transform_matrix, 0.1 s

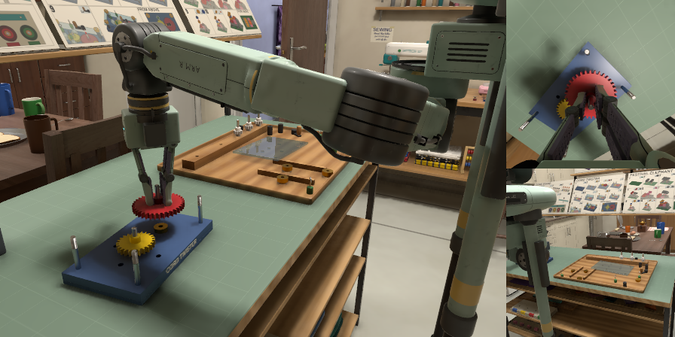R 605 319 95, 0 0 -100, -64 -77 0, 15. Base. Camera 165 795 384, 43 -83 -36, -88 -47 0
matrix: 0.767 -0.642 -0.001 0.605 -0.642 -0.767 -0.003 0.319 0.002 0.003 -1.000 0.095; gripper: 0.015
base: 0.000 0.000 0.000

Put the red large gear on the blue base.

matrix: 0.767 -0.641 -0.001 0.605 -0.641 -0.767 -0.003 0.319 0.001 0.002 -1.000 0.093; gripper: 0.008
